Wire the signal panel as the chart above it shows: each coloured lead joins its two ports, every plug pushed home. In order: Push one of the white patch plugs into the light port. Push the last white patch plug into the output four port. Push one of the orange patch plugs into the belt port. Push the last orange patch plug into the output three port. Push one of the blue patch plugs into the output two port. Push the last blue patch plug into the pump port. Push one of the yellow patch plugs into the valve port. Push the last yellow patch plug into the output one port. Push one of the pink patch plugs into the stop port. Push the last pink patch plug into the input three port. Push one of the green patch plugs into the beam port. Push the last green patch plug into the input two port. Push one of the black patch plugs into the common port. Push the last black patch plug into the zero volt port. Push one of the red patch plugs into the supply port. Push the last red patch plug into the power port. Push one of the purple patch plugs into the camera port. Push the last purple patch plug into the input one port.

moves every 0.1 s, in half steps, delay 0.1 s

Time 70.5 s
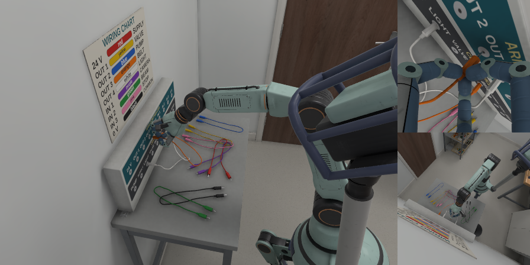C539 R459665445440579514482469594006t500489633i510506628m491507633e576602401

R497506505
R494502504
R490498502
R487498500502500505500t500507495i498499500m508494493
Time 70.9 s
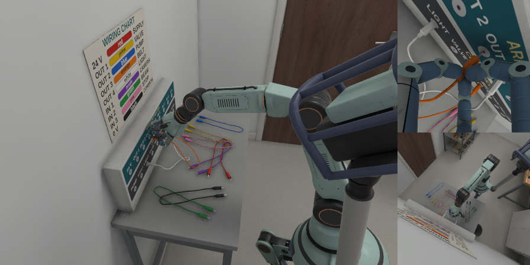C539 R459666446440578515483469594006t500489633i510506628m491507633e574602402

R486500502503500508500t500506496i499499501m507494494
R483500503503500512500t500507496i498499501m509494494
R478502505504500515500t500507495i497498500m510493493
R475498506503502512500t500508495m510494492
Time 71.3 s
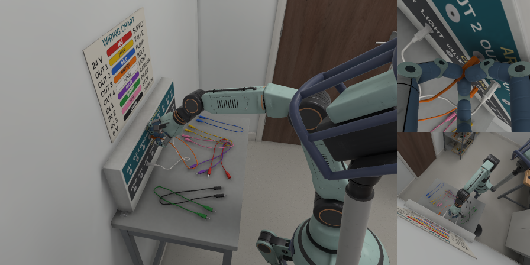C539 R456666446434574516485466593005t500489633i509505628m491505633e575602401

R472502507503502508500
R480502506502500505500
R482502505
R495502502
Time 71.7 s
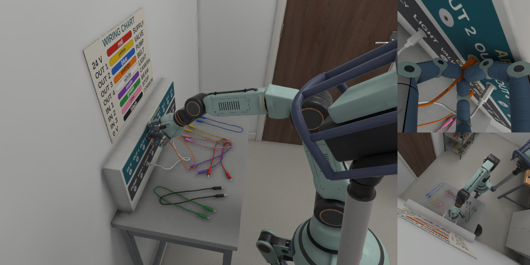C539 R455665446431570517486464592006t500488633i509505628m490505633e575602401

R505502498
R507502499
Ri497498498m510493492
Ri496498499m511493492
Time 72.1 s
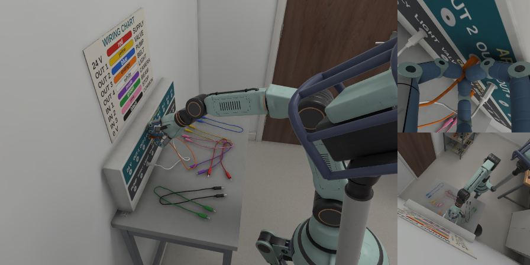C539 R456665446431570517487464592006t500489634i510506629m491506634e576601401

hold
Rm510493492
Rt500504496i499499500m506495494
Rt500497498i503502502m498500497
Rt500492499i506503503m493503498
Rt500492500i507504504m492503499
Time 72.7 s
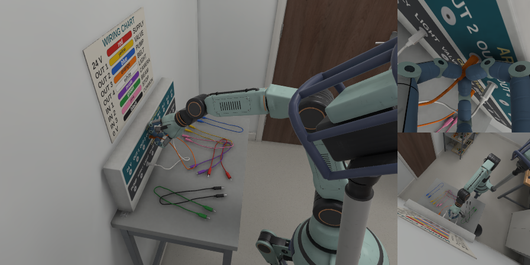C539 R456665446431570517487464592011t500486632i512507631m490507632e577601401

Rt500494500
Rt500498500i502501501
hold
hold
R503500499
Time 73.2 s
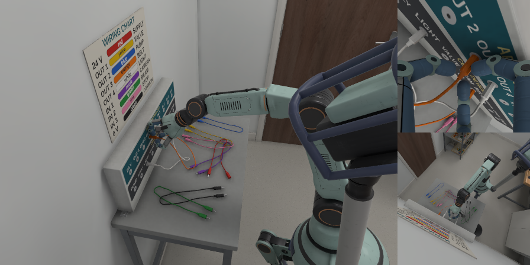C539 R456665446431570517487464592022t500481633i517509633m483510632e577601401

R507500499
R523494498
R543488503499502497500
R573486523496504494500
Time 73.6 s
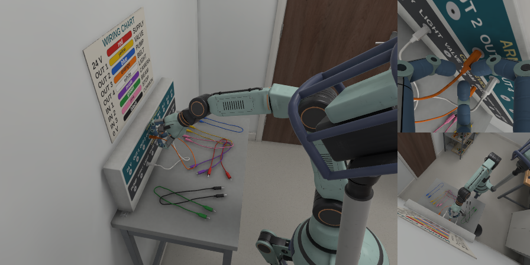C539 R461664446431570518487464593022t500481633i517509633m483510632e581599399

R594492549494506488500
R595504576496506485500
R585516596496506485500
R574524606494508484500
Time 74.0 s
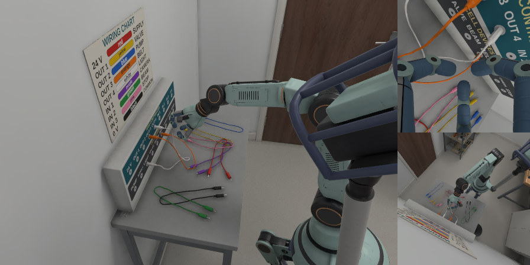C539 R481665461438577518488469594022t500481633i517509633m483510632e587597398

R567530611494508484500
R559536614496506485500
R555540617498506486500
R551542617496508485500
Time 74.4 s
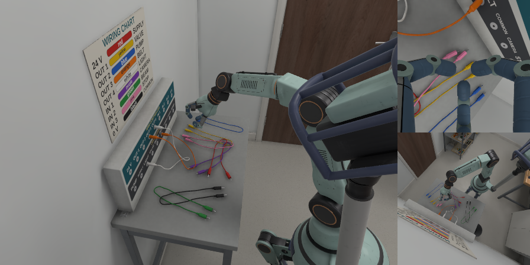C539 R495672486448583517489474596022t500481633i517509633m483510632e581602408

R545544616496508485500
R540548616496508485500
R534550611496508485500
R524552595496508485500
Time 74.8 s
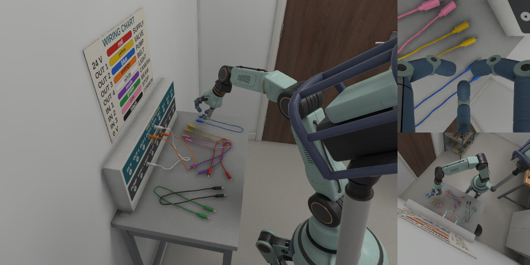C539 R504682511458590516492479597022t500481633i517509633m483510632e574612427

R513548570497508488500
R504530537499506493500
hold
hold
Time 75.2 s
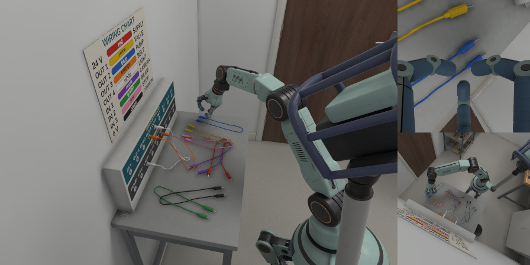C539 R506689521465592516494481598022t500481633i517509633m483510632e570619436

hold
R490528502
R481554507
R479560508
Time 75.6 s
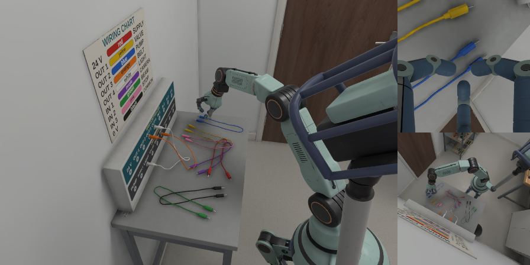C539 R504695521465592516495481598022t500481633i517509633m483510632e569621437

R480550506
R485538504
R491526505
R496522503
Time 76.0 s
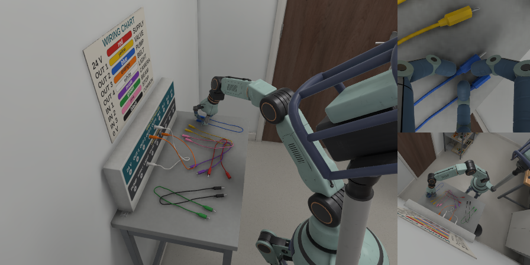C539 R501703522465592516495481598022t500481633i517509633m483510632e566625440

R497522501t500506500i495498500m504498500
R500518500i496498500
Rt500505500
Rt500504500m504497500
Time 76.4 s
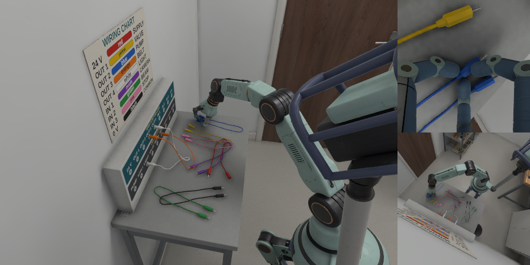C539 R500705523464592517495480598016t500486633i516509632m486509633e566625440

Rt500504500m504497500
Rt500504500m504497500
Rt500499500i500500501m504497500
R500514500m504497500
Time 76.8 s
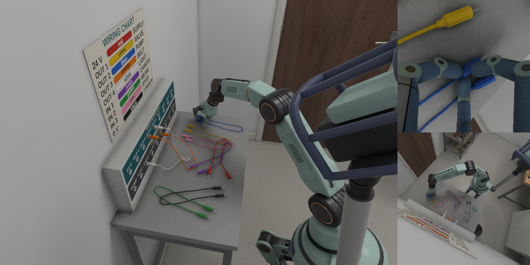C539 R500705522464592517495480598012t500489633i517510632m490506633e566625440

R497510501t500503498i497498499m502498498
R496504500t500506496i493497497m505496495
R496498500t500508495i491495495m508495493
R495484502
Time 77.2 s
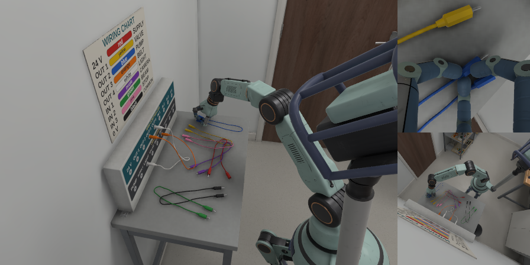C539 R500705523464592516495481598007t500490632i512507629m492506632e566626440

R497468501t500505497i497498499m506495495
R500454500t500504498i500500502m504495496
R500450500
R500466500m505495496
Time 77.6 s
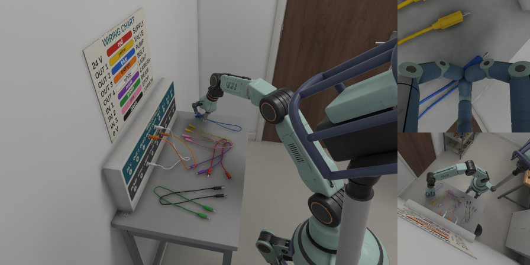C539 R500696523464592516495481598004t500491632i509505628m492507632e567625439

Rt500505498
hold
hold
R514464489t500505497i499500500m506494495
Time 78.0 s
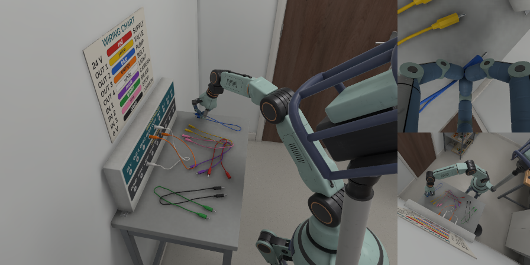C539 R500694523464592516495481598004t500492633i510506629m492508633e567624439

R527428475500498500500
R529404454501496503500
R523396438501496503500
R514398423501494503500t500506496i498498500m507493494
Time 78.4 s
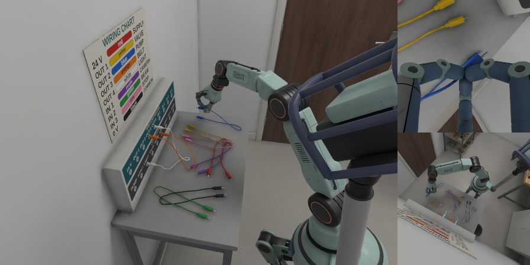C539 R505675514463591516493480598004t500492633i509506629m492508633e573613429

R506406412500494504500i497498499m508492493
R499416400500494504500t500507495i497498499m509492493
R494424391501494503500
R487436388501494503500i498499499
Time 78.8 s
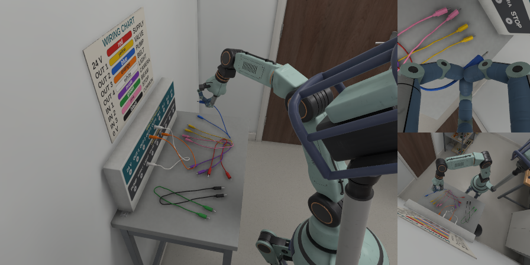C539 R505656492459590516489478597002t500492633i508504628m493508633e581602411

R481448385498494504500
R475460380498494504500
R470470377500492504500
R461484377500492504500
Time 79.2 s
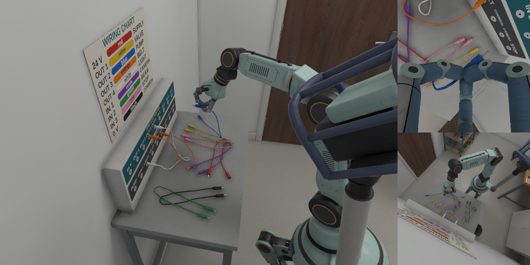C539 R500647466455588515486476596002t500492633i507504628m493508633e590596396

R453500380500494504500
R444516385500492504500
R435530394500492504500
R422546408499492506500
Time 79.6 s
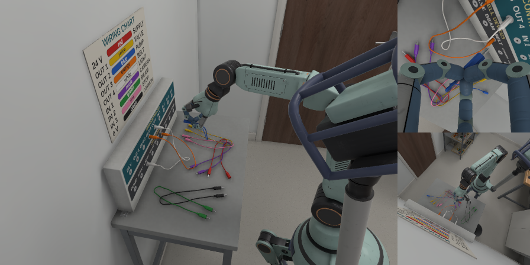C539 R488650441452587514482474595001t500492632i508504628m493508633e596595392

R413556426499492506500
R406562451498494504500
R403560472500494504500
R418544490
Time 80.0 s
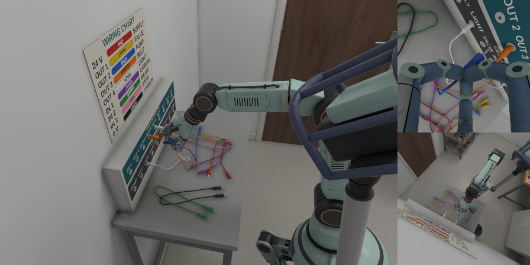C539 R468662429449585512478473594001t500492632i508504628m494508633e583598397

R444522502
R472508507
R491504505t500506496i499499500m507492494
Rt500505497i500500501m506493495
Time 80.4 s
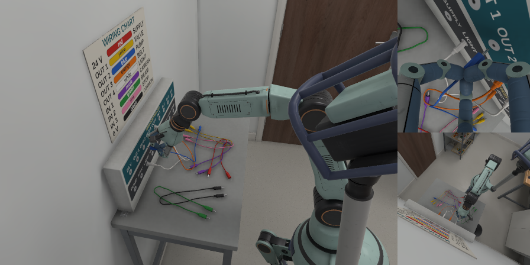C539 R461665429448585512478473594001t500492633i508504628m494508633e576601398

hold
Rt500506497
hold
R498500499
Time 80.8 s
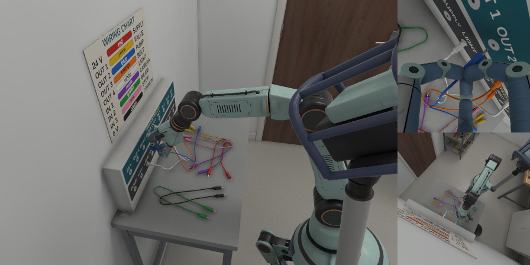C539 R461665429448585512478473594002t500493633i508505629m494508634e576601398

R490498498498508495500
R480496500496520485500
R481500502497518488500
R491506505
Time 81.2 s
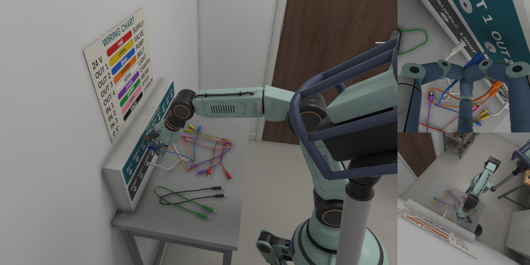C539 R458665429456588515485476596002t500493633i508505629m494508634e570604399

R499506506
R497506505
R495504502
R493498501
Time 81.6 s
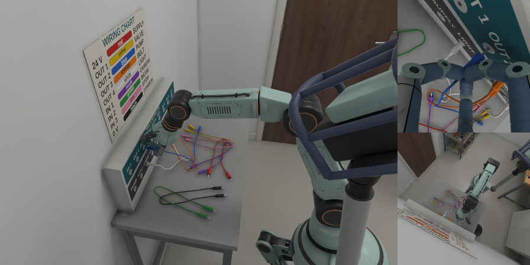C539 R457666430456588515486476596001t500493633i508504629m494508634e569604399

R491498500503500508500
R487500500508500517500t500507495i498499499m507492493
R481498502510500527500i497498499m508491493
R478498505512500535500t500508495i496498498m509491492
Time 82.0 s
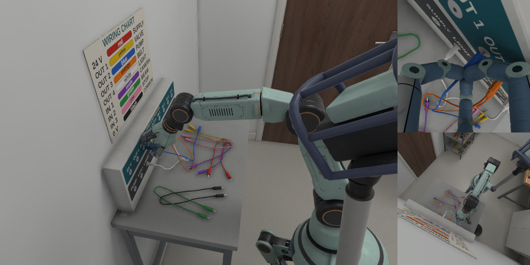C539 R455665430446582519489471595001t500492633i507504629m493507634e572603398

R474500508511500534500
R472502507507500523500
R474500508505500513500
R477502507
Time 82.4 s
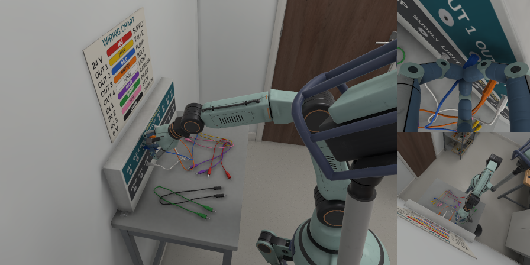C539 R453665430433570523494464593002t500491633i506504629m491507634e577601397

R491504505
R505502503
R508502502
R506502501
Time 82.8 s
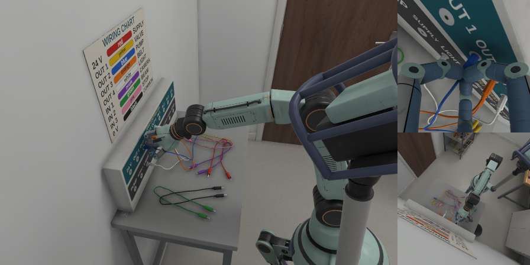C539 R454665430432570523494463593001t500492633i507504629m493508634e579600397

Ri498499498
R502500501i497498498m510490491
hold
Rt500507495i498498498m509492492
Rt500499497i502501500m501496495
Rt500491500i507504503m493500498
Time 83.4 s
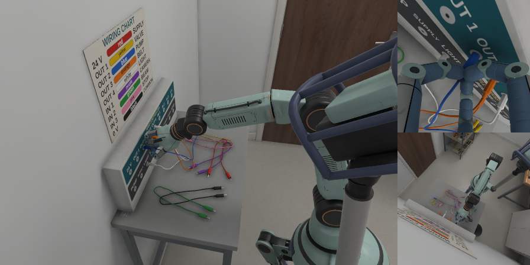C539 R454665431432570523494463593002t500492633i508504629m494508634e579600397

Rt500488501i509505503m490502499
Rt500490500m489502500
Rt500496499m494502500
Rm498500500
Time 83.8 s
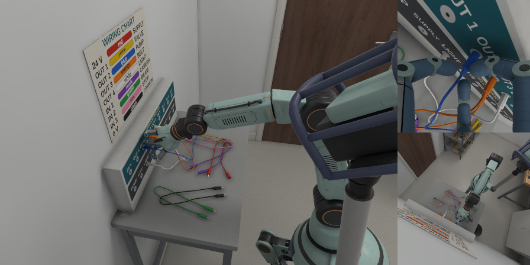C539 R454665431432570523494463593022t500481633i516509632m483510632e579600397

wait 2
R503500499
R514496498t500488502i510506500m490506500
R530490497498502499500
R555488506495514497500
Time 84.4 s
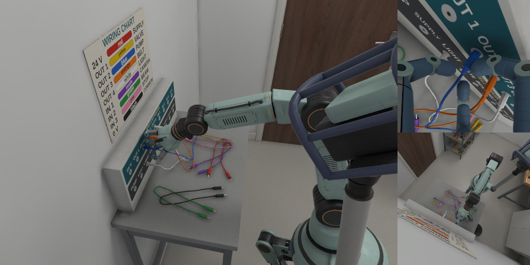C539 R456664430432570523494464593033t500475634i521512633m479512632e582599396

R577490525489534495500t500497499
R585498554486550491500i502501500
R580510580485556489500
R568524599485556489500
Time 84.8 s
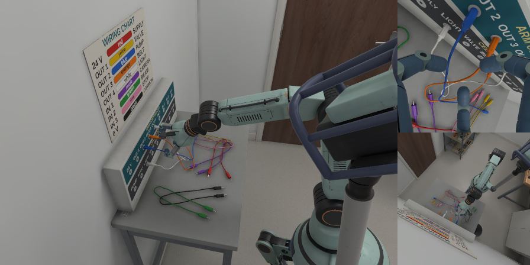C539 R473663439443575535519471594045t500469633i527515633m473515632e590596395

R558532607485556490500
R549538612486556491500
R542540613487552490500
R536544615487552490500
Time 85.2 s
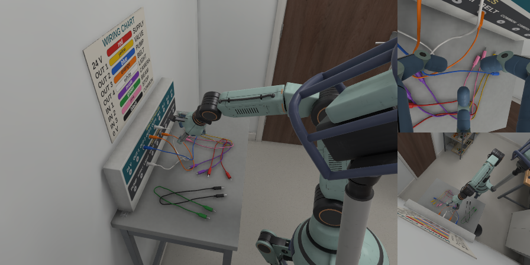C539 R486670462465582545554479582046t500469633i527515633m473515632e583599399

R534548616486554491500
R530552614485558490500
R526552609485558489500
R519550591487554490500
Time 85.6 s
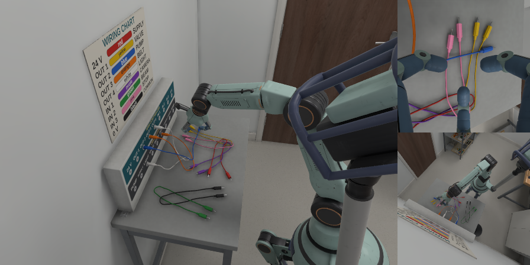C539 R494681487490589544581482556046t500469633i527515633m473515632e568608412

R513546566490544493500
R506532538495528496500
R502514514499512497500
hold
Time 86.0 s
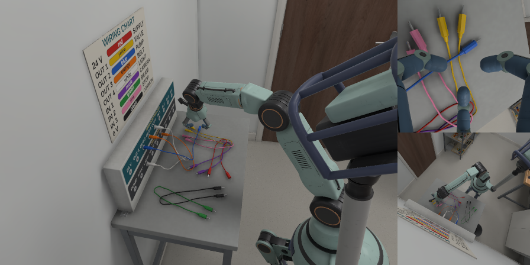C539 R497689499506592538593481532046t500469633i527515633m473515632e560617421

hold
hold
R509508518487508498500t500496505i509505511m491505511
R520516532475516497500t500490510
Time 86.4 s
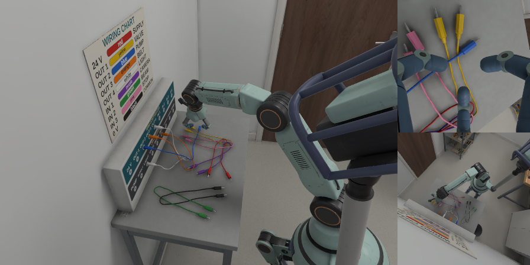C539 R498689500507593535593481530050t500468634i529517636m471516636e559619423

R524522538470518499500t500490510m493505509
R525520536468518498500t500493506
R524520538469518496500t500496503i501501501
R522524537470518497500t500499500
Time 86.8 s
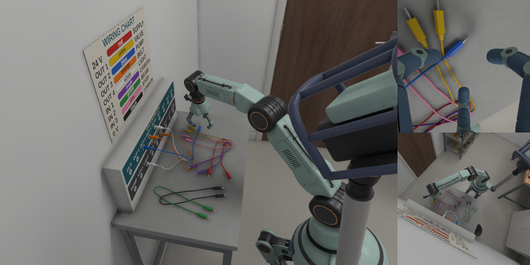C539 R503694508513599511597485521068t500458645i536521644m464521644e555633437

R514526522483510499500
R506526505494504499500t500501499
R502522496
R500520500
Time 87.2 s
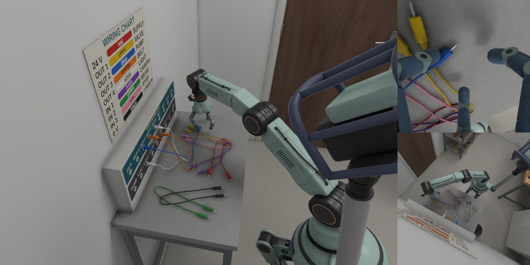C539 R505699510514599502598486517068t500458644i537521644m464521644e554641443

R499514502
R500510500
R503504499
R506502496
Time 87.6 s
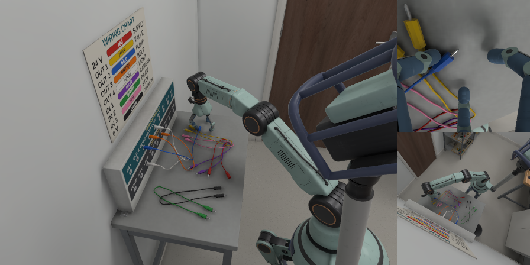C539 R505701510513599502598487517068t500458644i537521644m464521644e554641443

R511502496
R513502495
R516502494
R516502494
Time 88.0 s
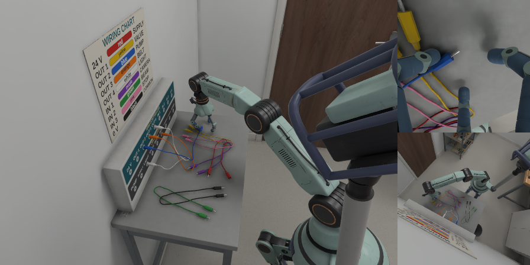C539 R508701509513599502598487517068t500458644i537521644m464521644e556636441

R516502494
R516502494
R514502493
R511500496t500501501
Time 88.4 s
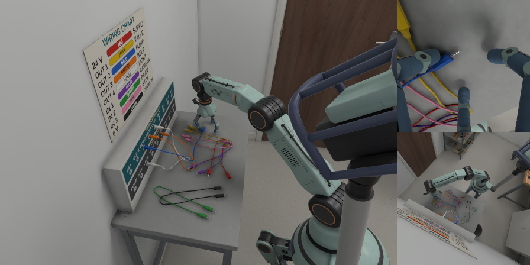C539 R511701508513599502598487517068t500458644i537521644m464521644e558632439

R504488500
R498478499503498499500t500504497i494497493m505497493
R488480492511498501500t500509492i489494488m510494488
R483488485518498500500t500511489i490494490m510494490
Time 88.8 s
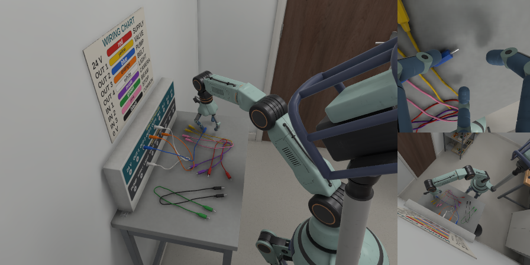C539 R511698507513599506598486517055t500463641i530518638m470518638e558629437

R483492481522498500500t500510492i491494495m509494495
R483494481524496500500i492495499m508495499
R481494480524496500500i495497499m505497499
R481494480522498500500t500503499i495497500m505497499
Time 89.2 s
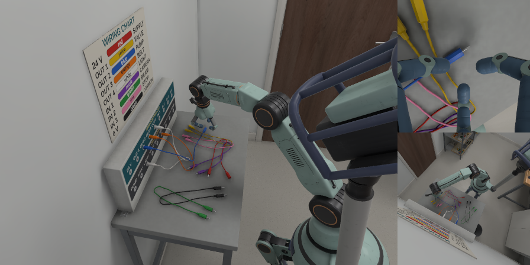C539 R507697503513596523597483517034t500473633i521512633m479512633e559622428

R483494481522498500500t500505500i496498500m504498500
R484494483522496501500t500506500m503498500
R490496489513498500500
Rt500500499i499499499m501499499
